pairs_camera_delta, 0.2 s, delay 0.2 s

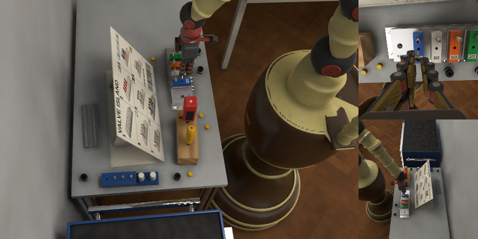R 22 -184 1373, -7 47 88, -11 -88 46, 8. Base. Camera 1280, 7 -46 -89

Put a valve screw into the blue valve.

position x=+0 y=+6 z=+15 rotation rx=+0.6 ry=+0.2 rz=+0.2 grip=-1 | base forward=+0 left=+0 turn_left=+0.0
